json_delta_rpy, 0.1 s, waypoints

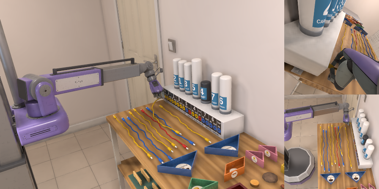R 790 148 31, 19 10 -98, -13 -98 -13, 0, tips 15 40 104, 19 59 103, 7 31 73, -8 28 66, -17 31 57. Base. Camera -1 -1341 767, 37 85 -38, 89 -44 -11

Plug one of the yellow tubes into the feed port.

{"arm": {"position": {"x": 2.1, "y": 0.7, "z": -0.6}, "rotation": {"roll": -0.1, "pitch": 0.2, "yaw": 0.4}, "thumb": {"thumb_x": 6.0, "thumb_y": 19.3, "thumb_z": -15.9}, "index": {"index_x": 4.0, "index_y": -17.9, "index_z": -12.9}, "middle": {"middle_x": 0.0, "middle_y": 1.2, "middle_z": 1.6}, "ring": {"ring_x": 0.0, "ring_y": 1.4, "ring_z": 1.1}, "little": {"little_x": -0.2, "little_y": 0.6, "little_z": 1.5}}, "base": {"forward": 0.0, "left": 0.1, "turn_left": 0.0}}
